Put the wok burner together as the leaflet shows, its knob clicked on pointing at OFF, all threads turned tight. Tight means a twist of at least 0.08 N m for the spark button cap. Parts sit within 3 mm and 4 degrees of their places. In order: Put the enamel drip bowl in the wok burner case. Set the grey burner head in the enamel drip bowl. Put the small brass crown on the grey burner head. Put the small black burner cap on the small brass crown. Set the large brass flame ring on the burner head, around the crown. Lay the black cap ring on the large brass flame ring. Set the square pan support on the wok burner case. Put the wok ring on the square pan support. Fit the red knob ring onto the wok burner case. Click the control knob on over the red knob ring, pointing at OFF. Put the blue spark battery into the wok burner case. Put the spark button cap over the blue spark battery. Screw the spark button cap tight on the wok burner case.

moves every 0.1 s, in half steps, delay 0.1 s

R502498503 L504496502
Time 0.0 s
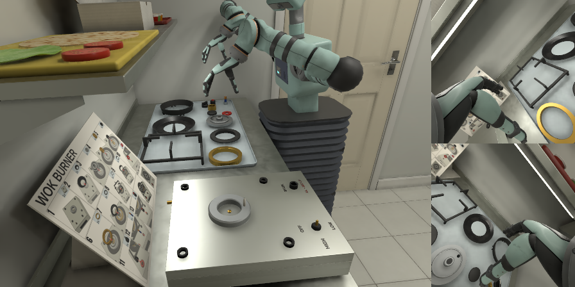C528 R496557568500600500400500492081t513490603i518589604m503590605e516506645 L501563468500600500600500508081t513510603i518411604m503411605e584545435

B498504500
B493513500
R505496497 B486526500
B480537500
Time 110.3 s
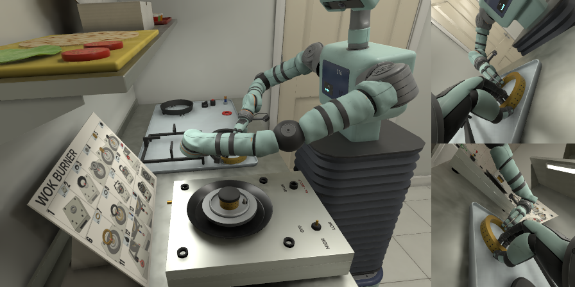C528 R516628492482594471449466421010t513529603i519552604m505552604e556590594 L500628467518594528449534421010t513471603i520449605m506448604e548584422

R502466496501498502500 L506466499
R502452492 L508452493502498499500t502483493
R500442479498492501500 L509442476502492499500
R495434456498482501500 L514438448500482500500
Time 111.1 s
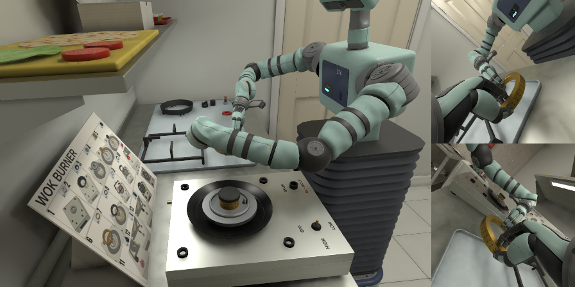C528 R513608473490594468471466411010t513529603i519551604m505552604e539572580 L505608445510594532471533410010t513471603i520448605m506448604e560586392

R489452409498466501500 L526458402502466499500
R487454410498466501500 L527458403502466499500
R486454409498466501500 L526458406501466497500
R487454406499466503500 L525458407499466498500t501485494
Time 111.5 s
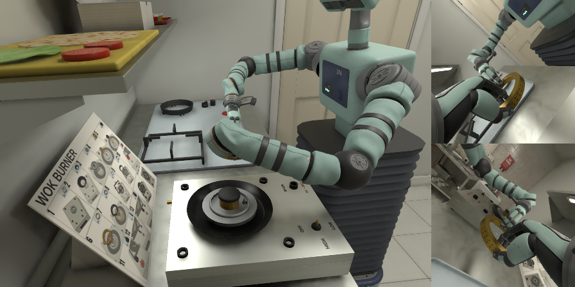C528 R510599452498594466496466406010t512529603i519551604m505552604e531564559 L510599423502594534496534406010t514471603i520448605m506448604e575583375

R490456411498468501500 L523460413500466500500
R493462421498470501500 L522464422502470499500
R495468436498476501500 L519470438502476499500
R496476454498484501500 L514476457500482500500
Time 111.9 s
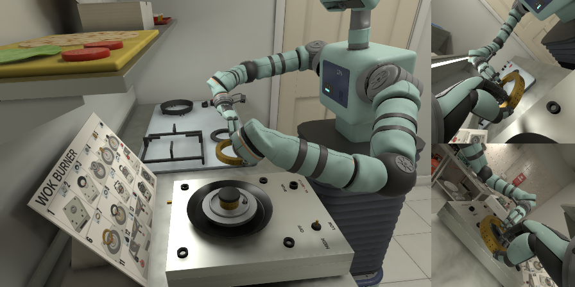C528 R508592434506594467518466407010t512529603i519551604m505552604e531564535 L514592405494594533517534407010t514471603i520448605m506448604e588579365

R498484473498490501500 L508484474500490500500
L502490492500496500500
hold
hold
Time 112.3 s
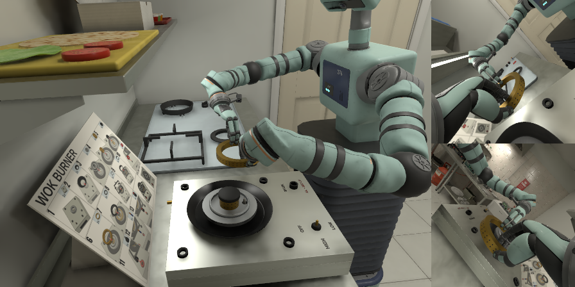C528 R507590430507594467522466409010t512529603i519552604m505552604e532563529 L515591402493594533522534408010t514471603i520448605m506448604e590577364

hold
B501503500
B504513500
B508527500
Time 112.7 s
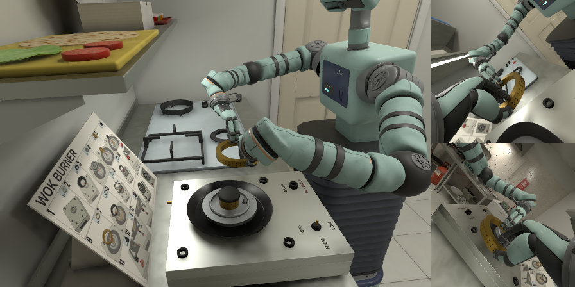C528 R507590429507594466522466409010t512529603i519552604m505552604e532563526 L515590401493594532521533408010t514471603i520448605m506448604e589577361

B512539500
R499498487 L500502484 B515548500
B516552500
B515551500
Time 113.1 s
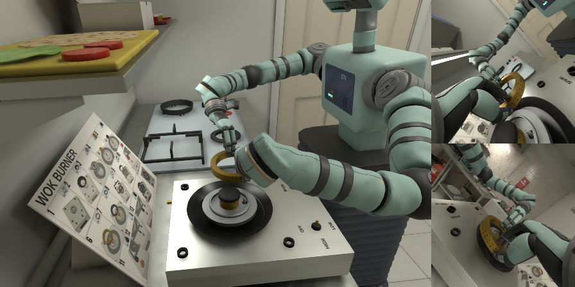C528 R502590407507594467522466408010t512530603i519552604m505552604e528563506 L510591378493594533522534408010t514470603i520448605m506448604e585577341

B513545501
B510534501
Lt501483494i499509497m499508497 B506520500
hold
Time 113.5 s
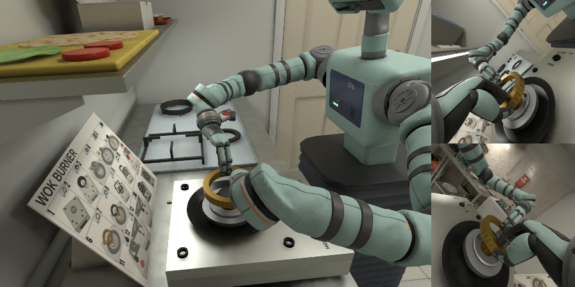C528 R499590390507594467522467408010t512530603i519552604m505553604e524563491 L507591361493594533522534409010t514470603i520448605m505448604e582577325

hold
R505492509497500499500
hold
hold
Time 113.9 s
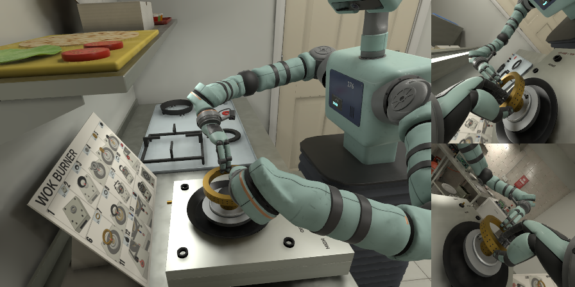C528 R500590393508594466522465409010t512530603i519552604m505553605e525563490 L507590364493594532522533408010t514470604i520448605m505448605e582577325

hold
hold
hold
hold
